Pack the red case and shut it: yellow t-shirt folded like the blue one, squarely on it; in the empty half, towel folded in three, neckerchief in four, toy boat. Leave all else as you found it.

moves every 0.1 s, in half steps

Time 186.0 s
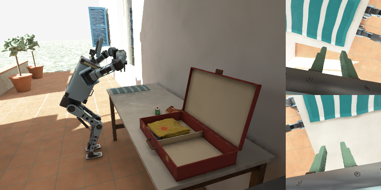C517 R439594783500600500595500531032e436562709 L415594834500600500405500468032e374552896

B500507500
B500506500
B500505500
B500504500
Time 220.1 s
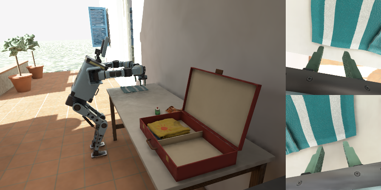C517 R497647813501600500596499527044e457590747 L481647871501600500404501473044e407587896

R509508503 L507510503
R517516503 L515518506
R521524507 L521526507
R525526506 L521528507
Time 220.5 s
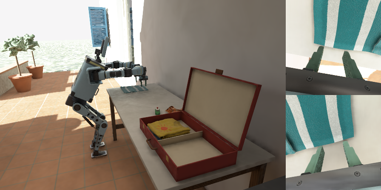C517 R500650813501600500596499527044e456591750 L483650872501600500404501473044e409590893

R523530506 L521530507
R523530504 L519530507
R517532505 L515532506
R515530504 L511532504
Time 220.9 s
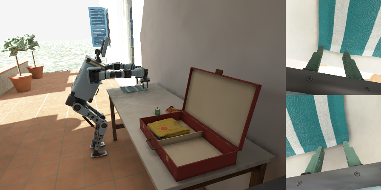C517 R505656815501600500596499527044e454596756 L487656874501600500404501473044e412594888

R509530503 L509532503
R506528501 L506526501
R502516500 L502516500
R500506500 L500506500
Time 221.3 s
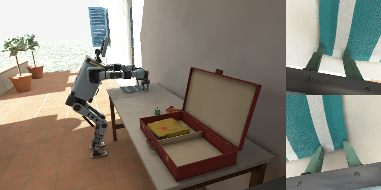C517 R506662815501600500596499527044e453599759 L489662874501600500404501473044e413597886

hold
hold
R500502500 L500502500
R500506500 L500504500
R500508500 L500508500
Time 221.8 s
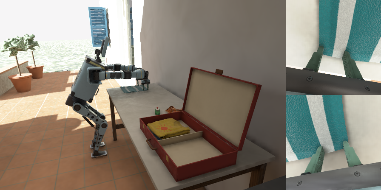C517 R506662815501600500596499527044e453599759 L488662874501600500404501473044e413598886

R500508500 L500510500
R500510500 L500510500
L500510500
hold
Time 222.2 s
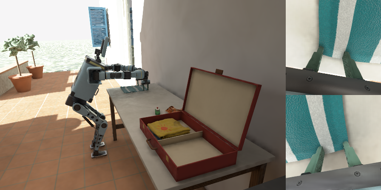C517 R506663815501600500596499527044e453600759 L489663874501600500404501473044e413598886

R502510500 L500512500
hold
L500510500
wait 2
R500510500498500500495 L500510500500500500494
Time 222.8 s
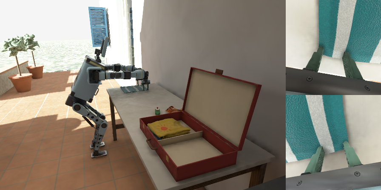C517 R506663815501600500596499527044e453600760 L489663874501600500404501473044e413598885

R498508498 L498510500
R498510498500500498490 L496512499500500500493
R498510498500500498496
R498510498500500500497 L498510498500500500496
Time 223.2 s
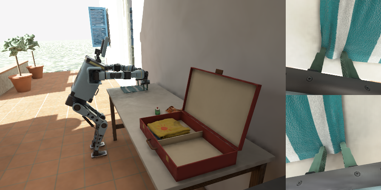C517 R506663815501600500596499527034e454600758 L488663874501600500404501473031e412598886

R498510498 L496510499
R498508498500500500495 L496510499500500500495
R496510499 L494510499
R496510499500500500496 L496512501500500502496
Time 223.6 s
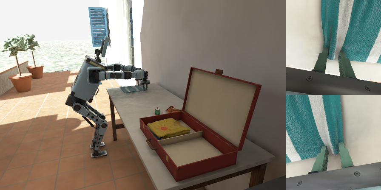C517 R505663815501600500596499527022e454600757 L487663873501600500404501473022e412598888

L496512499
R498510498500500500496 L496510499500500500495
R496510499 L494510499
R496510499498500500495 L496512501500500500496
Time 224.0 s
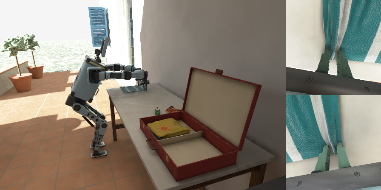C517 R504663814501600500596499527013e454600755 L486663873501600500404501473013e411598889

R496510499 L494510501
R496510499500500500496 L494510501500500502496
L494512501
R496510499500500500497 L494510499500498502496
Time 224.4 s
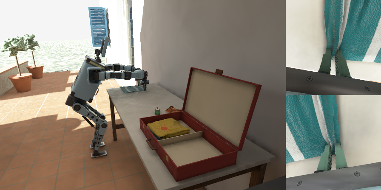C517 R503663814502600501596498527007e455599754 L485663873501600500404501473007e411598890

R493510497
R493510497 L494512499
R493510497 L494510499
R496510499498500502500
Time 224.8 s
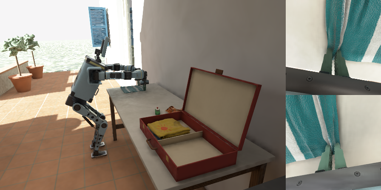C517 R502663814502600501596498527007e455599753 L485663873501600500404501472007e410598891

L496512501
R498510498
L496510501
hold
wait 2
